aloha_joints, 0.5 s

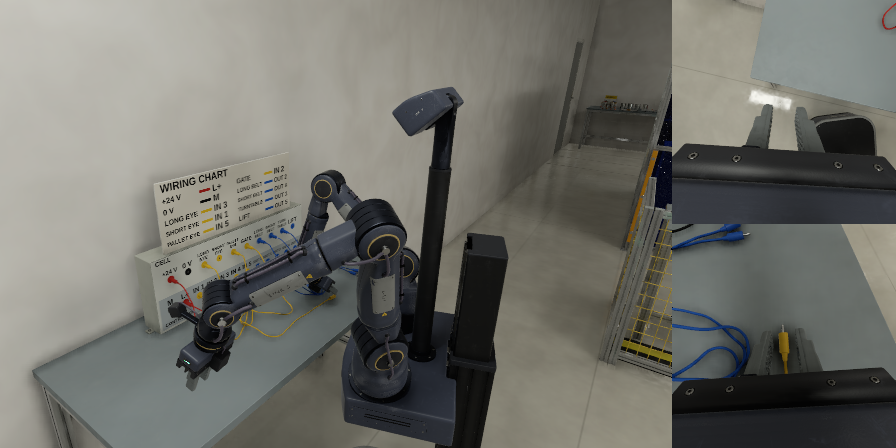R joints -9 50 -22 113 -57 56 161, 337 -374 46, -33 -62 -71, -88 47 0, 26. L joints 33 1 3 106 -3 47 -43, 407 409 254, 36 -7 -93, -20 -98 0, 26. Torso joints 531. Base. Camera -49 1029 890, 24 -90 -37, -96 -27 2
[0.568, 0.015, 0.057, 1.857, -0.053, 0.814, -0.756, 0.23, -0.148, 0.864, -0.392, 1.970, -0.989, 0.975, 2.817, 0.23, 0.531, 0.000, 0.000, 0.000]

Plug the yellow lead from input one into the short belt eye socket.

[0.569, 0.014, 0.057, 1.857, -0.053, 0.814, -0.757, 0.23, -0.127, 0.949, -0.401, 1.945, -1.009, 0.917, 2.863, 0.23, 0.531, 0.000, 0.000, 0.000]
